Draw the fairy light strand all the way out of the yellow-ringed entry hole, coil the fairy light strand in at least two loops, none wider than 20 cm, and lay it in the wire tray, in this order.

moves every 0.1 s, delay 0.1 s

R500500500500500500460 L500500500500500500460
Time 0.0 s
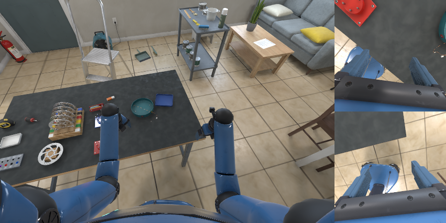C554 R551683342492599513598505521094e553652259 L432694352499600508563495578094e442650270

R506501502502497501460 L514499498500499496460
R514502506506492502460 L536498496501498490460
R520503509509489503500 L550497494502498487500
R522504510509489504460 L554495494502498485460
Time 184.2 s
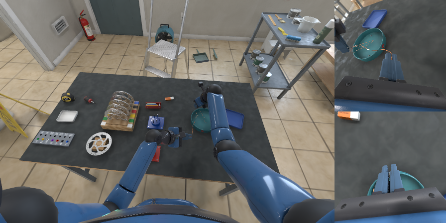C553 R544690402480592534586500551008e553635302 L528681342577555532500551414002e447655252

hold
hold
hold
hold
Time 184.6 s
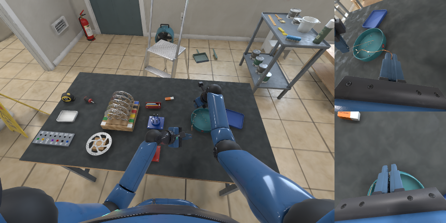C553 R544690402480592534586500551008e553635302 L528681342577555532500551414002e447655252

hold
hold
hold
hold
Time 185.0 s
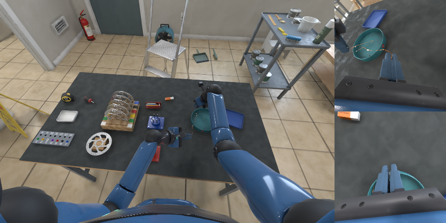C553 R544690402480592534586500551008e553635302 L528681342577555532500551414002e447655252

hold
hold
hold
hold
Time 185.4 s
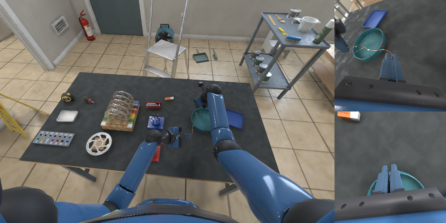C553 R544690402480592534586500551008e553635302 L528681342577555532500551414002e447655252

hold
hold
hold
hold
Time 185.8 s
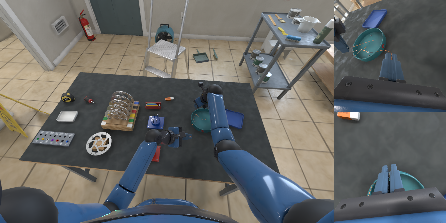C553 R544690402480592534586500551008e553635302 L528681342577555532500551414002e447655252

hold
hold
hold
hold
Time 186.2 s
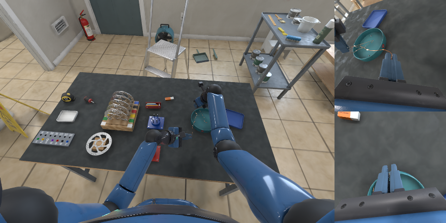C553 R544690402480592534586500551008e553635302 L528681342577555532500551414002e447655252

hold
hold
hold
hold
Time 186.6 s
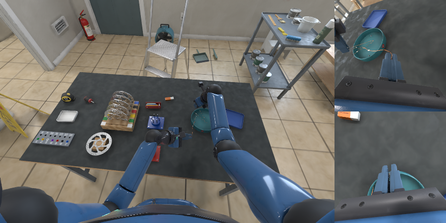C553 R544690402480592534586500551008e553635302 L528681342577555532500551414002e447655252

hold
hold
hold
hold
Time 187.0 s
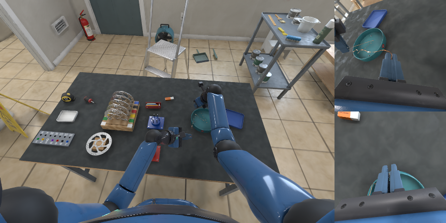C553 R544690402480592534586500551008e553635302 L528681342577555532500551414002e447655252

hold
hold
hold
hold
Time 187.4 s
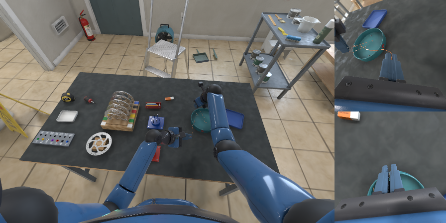C553 R544690402480592534586500551008e553635302 L528681342577555532500551414002e447655252

hold
hold
hold
hold
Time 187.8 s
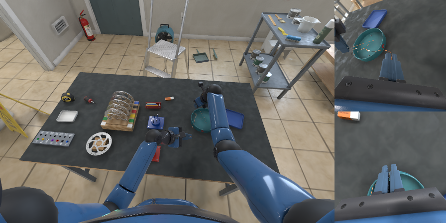C553 R544690402480592534586500551008e553635302 L528681342577555532500551414002e447655252

hold
hold
hold
hold
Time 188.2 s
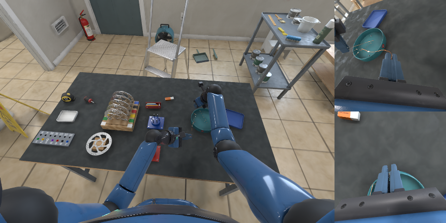C553 R544690402480592534586500551008e553635302 L528681342577555532500551414002e447655252

hold
hold
hold
hold
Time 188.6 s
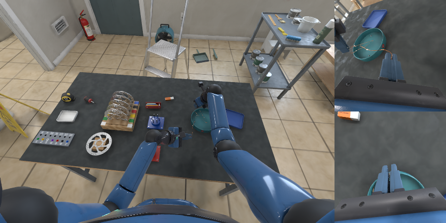C553 R544690402480592534586500551008e553635302 L528681342577555532500551414002e447655252

hold
R502494494502500501500 L500494498
R507489485 L501488495500499501500
R510487482502500502500 L501486494500499502500
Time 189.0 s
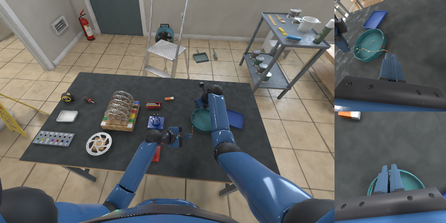C553 R545689399480591535586500551008e554636300 L528679341577555532500550414002e447655252

R510486482 L501486494500499502500
R509485483502500501500 L502486494500499502500
R508483484502500501500 L502487495500499502500
R508481485502500501500 L501486495500499502500
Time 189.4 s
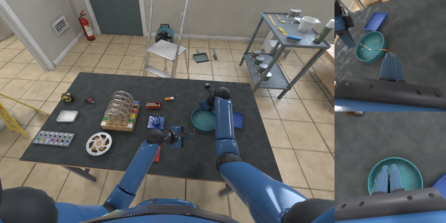C553 R549684392479590537586500551008e555642292 L529674339575558533500551414002e446655251

R508480485502500501500 L501486494500500502500
R508479485502500502500 L502486494500500502500
R508480484 L502486494500499502500
R509481483502499501500 L501485494
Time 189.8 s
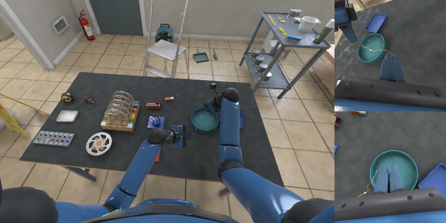C553 R554675385477589540587500550008e557645286 L530667336572560534499551414002e447655251

R509482482 L501486495500499501500
R510484481 L500492497
R511486479 L500497498
R512487478
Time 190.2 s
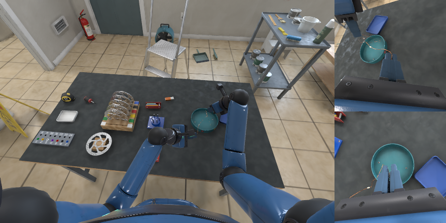C553 R558669377476588541586500551008e558647281 L530662334571561535499551414002e447655251

R512488478
R512490477
R513493476
R513496475499500500500
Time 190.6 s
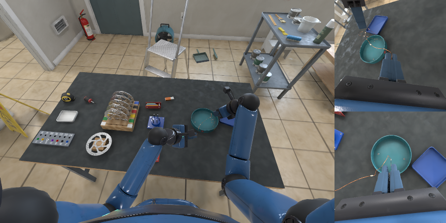C553 R564665367476588541586500551008e560649275 L530663334571561535499550414002e447655251

R513499475
R513503477
R512508478
R510512480
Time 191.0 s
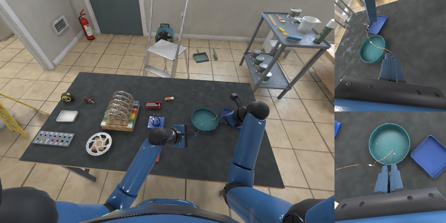C553 R570667358476588540586500551008e560652268 L530663334571561535499550414002e447655251

R509515483501500500500
R508516484502500501500
R508517483503500502500
R509517483504501502500
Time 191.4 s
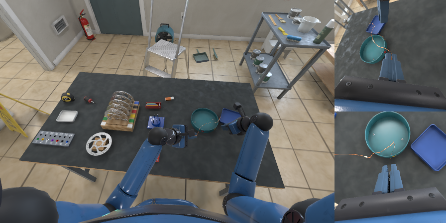C553 R573674351475587542586500551008e559654260 L530663334571561535499550414002e447655251

R509517484505501502500
R508517484505500503500
R508518484505500503500
R507520485505500503500
